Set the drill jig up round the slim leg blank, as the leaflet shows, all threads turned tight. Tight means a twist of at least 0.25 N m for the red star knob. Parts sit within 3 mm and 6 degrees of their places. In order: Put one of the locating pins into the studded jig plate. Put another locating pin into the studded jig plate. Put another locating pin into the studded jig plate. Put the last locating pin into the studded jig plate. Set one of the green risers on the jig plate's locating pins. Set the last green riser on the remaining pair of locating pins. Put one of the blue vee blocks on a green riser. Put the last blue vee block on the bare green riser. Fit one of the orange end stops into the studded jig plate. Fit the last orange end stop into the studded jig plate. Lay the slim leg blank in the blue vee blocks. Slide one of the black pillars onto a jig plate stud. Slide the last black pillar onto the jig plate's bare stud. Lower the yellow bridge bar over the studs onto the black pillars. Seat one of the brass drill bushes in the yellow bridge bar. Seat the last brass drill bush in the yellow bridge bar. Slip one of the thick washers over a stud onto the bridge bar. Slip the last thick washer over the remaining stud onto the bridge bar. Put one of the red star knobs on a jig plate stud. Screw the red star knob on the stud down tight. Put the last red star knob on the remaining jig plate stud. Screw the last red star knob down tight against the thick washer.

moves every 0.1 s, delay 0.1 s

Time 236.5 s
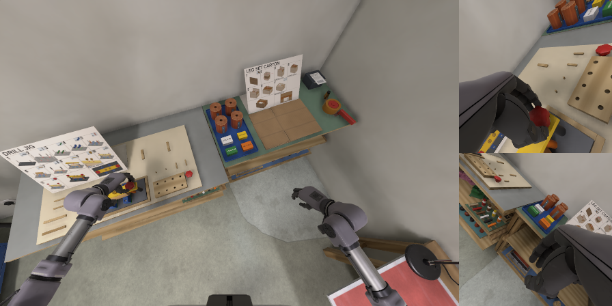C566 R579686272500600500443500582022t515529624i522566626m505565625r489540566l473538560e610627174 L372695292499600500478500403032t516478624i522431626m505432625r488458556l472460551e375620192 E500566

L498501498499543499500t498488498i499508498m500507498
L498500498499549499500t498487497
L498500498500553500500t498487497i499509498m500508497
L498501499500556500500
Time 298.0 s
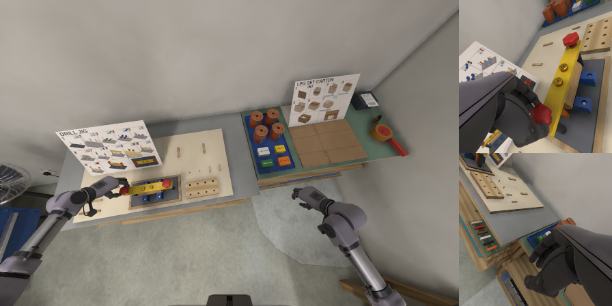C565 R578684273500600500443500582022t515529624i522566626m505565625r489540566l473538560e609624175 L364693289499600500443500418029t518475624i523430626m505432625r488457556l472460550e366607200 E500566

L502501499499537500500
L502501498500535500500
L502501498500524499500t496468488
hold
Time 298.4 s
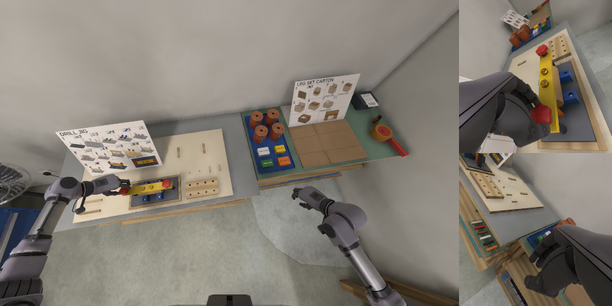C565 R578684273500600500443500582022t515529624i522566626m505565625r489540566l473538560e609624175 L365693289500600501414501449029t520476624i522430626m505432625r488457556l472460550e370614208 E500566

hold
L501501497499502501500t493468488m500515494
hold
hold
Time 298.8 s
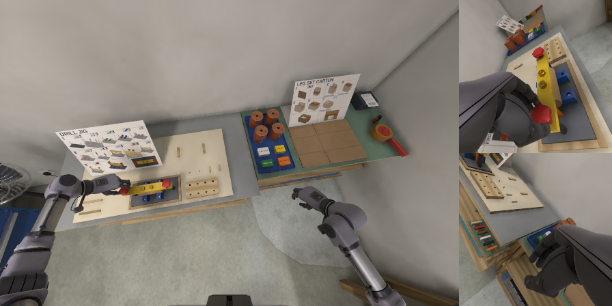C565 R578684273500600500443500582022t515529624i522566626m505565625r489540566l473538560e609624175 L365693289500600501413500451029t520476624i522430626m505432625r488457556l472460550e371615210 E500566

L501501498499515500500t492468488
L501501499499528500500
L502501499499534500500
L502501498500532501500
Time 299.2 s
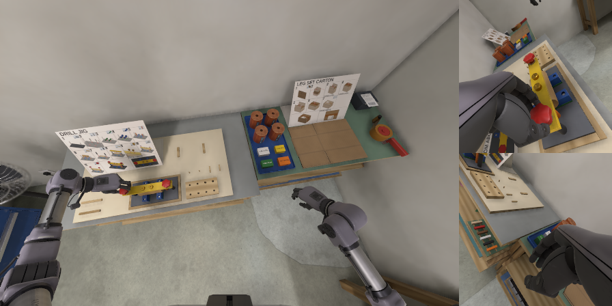C565 R578684273500600500443500582022t515529624i522566626m505565625r489540566l473538560e609624175 L365693289500600500402500479030t519476624i523430626m505432625r488457556l472460550e376620220 E500566

L502501498499522500500t491468488
hold
Lt489467487m500513494
L501501498500503501500
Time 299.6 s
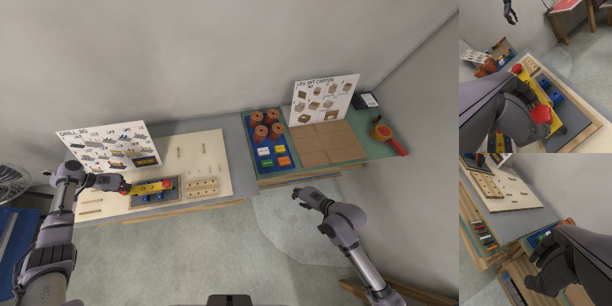C565 R578684273500600500443500582022t515529624i522566626m505565625r489540566l473538560e609624175 L365693289501600500400501495030t520476624i523430626m505433625r488457556l472460550e379622225 E500566

hold
Lt488467487
L500501498500502500500t494474492i499515496m500510496
L500501499500501500500t496491498i500505499m500503499
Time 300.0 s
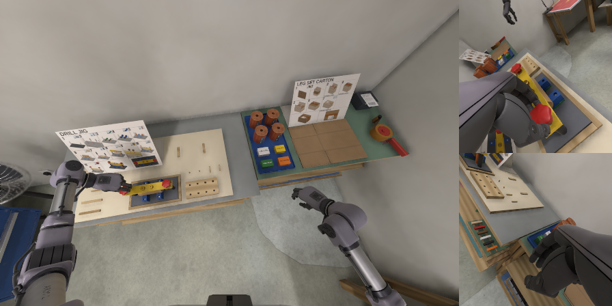C565 R578684273500600500443500582022t515529624i522566626m505565625r489540566l473538560e609624175 L365693289500600500400500495030t519477624i523430626m505433625r488457556l472460550e379622225 E500566

Lt501500500i500499500m500501500
L500501499500501500500t500501500m500499500
Li500499500
Lt499500500m500499500
Lt499503500i500498500m500497500
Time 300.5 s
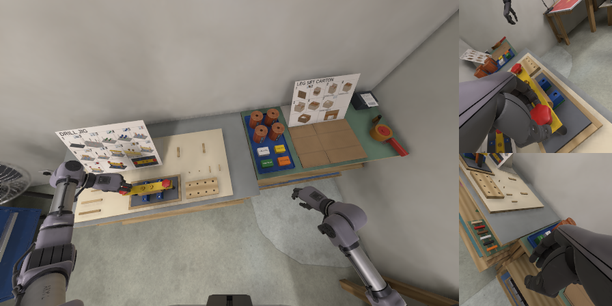C565 R578684273500600500443500582022t515529624i522566626m505565625r489540566l473538560e609624175 L365693289501600500400501495034t521479624i523428626m505431625r488457556l472460550e379622225 E500566

Lt498506500i501494500m500492500r500501503l500501503
Lt496506500i501493499m500492500r500502506l501502505
Lt496503500i500497499r500503507l501503506
Lt497500500m500498500r500501506l500502505
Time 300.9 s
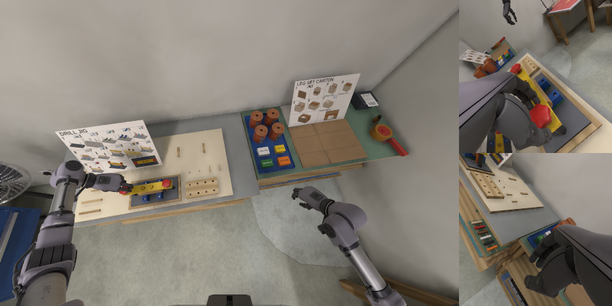C566 R578684273500600500443500582022t515529624i522566626m505565625r489540566l473538560e609624175 L365693289501600500400501496046t518484625i523422626m505424625r488459560l473461554e379622225 E500566

L501500501r500500504l500500504
L501500502t499499500i500501500r500500503
Ll500500502
hold
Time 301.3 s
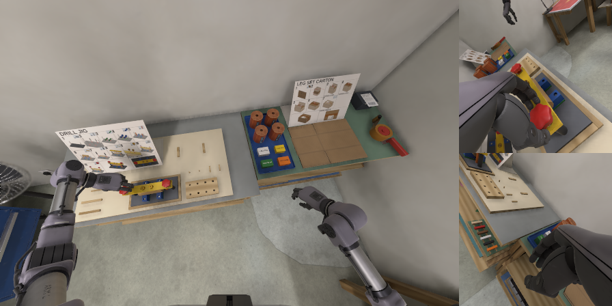C566 R578684273500600500443500582022t515529624i522566626m505565625r489540566l473538560e609624175 L365693290500600500400501496046t515484624i523423625m505423625r489460565l473462559e379622226 E500566

hold
L500491499
L499481497t500502500i500498500m500498500
L491473487t500505500i500495500m500495500
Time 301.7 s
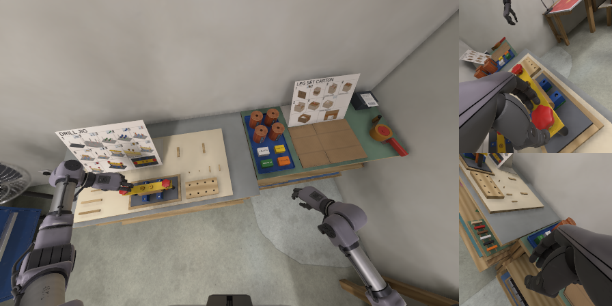C566 R578683273500600500443500582022t515529624i522566626m505565625r489540566l473538560e609624175 L366691289500600500400500496045t515483624i523423625m505423625r489460566l473463560e378621225 E500566

L485471475t500509500i501491500m500492500
L481472467500500500500t500511500i501490500m500490500
L480474465
L484480472
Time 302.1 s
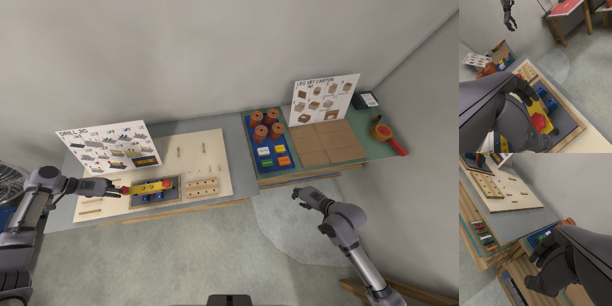C566 R578684273500600500443500582022t515529624i522566626m505565625r489540566l473538560e609624176 L358678277499600500400499496067t515494625i524412625m505412625r489460566l473463560e363602210 E500566

L489487481
L495494491i500499500m500499500
L498498497
hold
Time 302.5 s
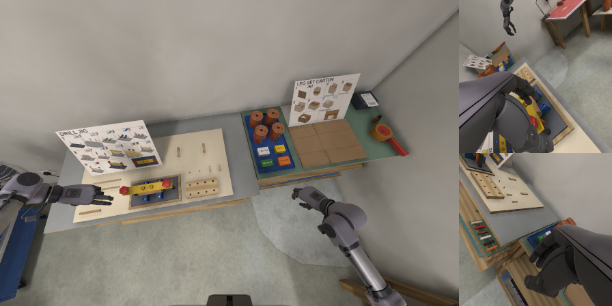C566 R578684273500600500443500582022t515529624i522566626m505565625r489540566l473538560e609624175 L355674272500600500400500496070t515496624i524411625m505411625r489460566l473463560e359592208 E500566

hold
hold
hold
hold
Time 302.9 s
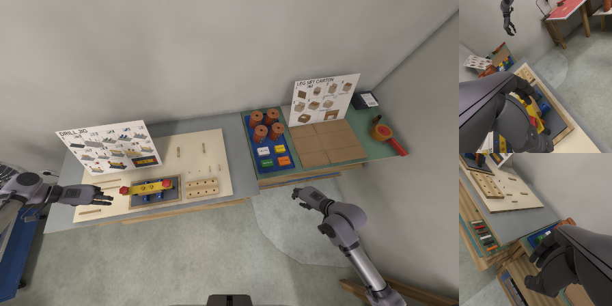C566 R578684273500600500443500582022t515529624i522566626m505565625r489540566l473538560e609624175 L355674272500600500400500496070t515496624i524411625m505411625r489460566l473463560e359592208 E500566

hold
hold
hold
hold
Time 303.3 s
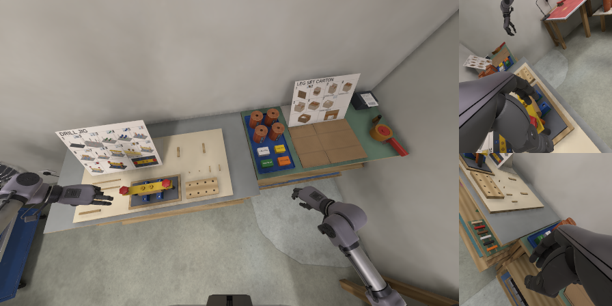C566 R578684273500600500443500582022t515529624i522566626m505565625r489540566l473538560e609624175 L355674272500600500400500496070t515496624i524411625m505411625r489460566l473463560e359592208 E500566

done
